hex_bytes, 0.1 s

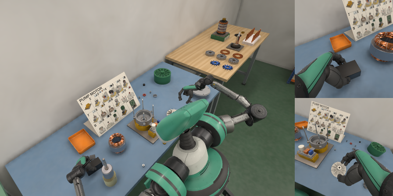R 228 878 957, -26 93 -28, -75 -1 66, 37, tips 15 21 124, 24 73 126, 6 73 126, -10 40 66, -21 39 59. L -354 1012 555, 33 90 27, 64 -1 -77, 39, tips 15 -19 124, 24 -74 125, 6 -74 125, -10 -40 61, -20 -39 55. Base. Camera 1056, -2 66 75, 100 3 0

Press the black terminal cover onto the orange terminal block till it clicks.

8008008008008008009D1800800800800800800800800800800800800800800800800800800800800800BD78008008008008008008008008008008008007F97FF7EF800800800
